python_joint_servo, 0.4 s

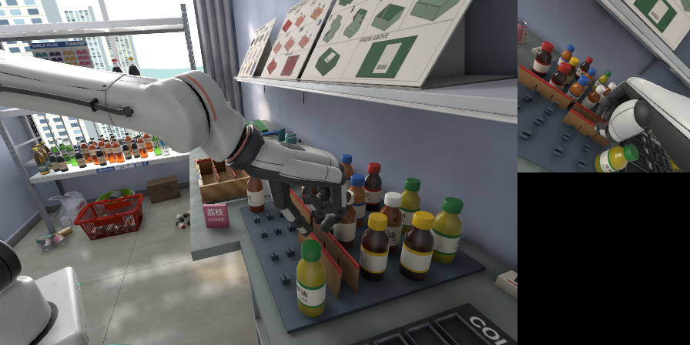R joints 46 10 94 20 39 -51, 593 -418 951, 19 -9 -98, 90 -39 21, 13, tips 22 50 177, 34 83 177, 9 84 178, -14 57 94, -30 55 84. Torso joints 305. Base. Camera 291 -667 1219, 55 74 -39, 78 -63 -8
arm.servo_j([0.794, 0.174, 1.632, 0.356, 0.677, -0.894])
arm.gripper.move(0.013)
arm.move_thumb(0.022, 0.050, 0.177)
arm.move_index(0.034, 0.083, 0.177)
arm.move_middle(0.009, 0.084, 0.178)
arm.move_ring(-0.014, 0.057, 0.094)
arm.move_little(-0.030, 0.055, 0.084)
torso.move(0.305)
base.move(0.000, 0.000, 0.000)

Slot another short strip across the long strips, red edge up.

arm.servo_j([0.800, 0.192, 1.681, 0.469, 0.608, -0.970])
arm.move_middle(0.009, 0.083, 0.178)
arm.move_little(-0.031, 0.056, 0.084)
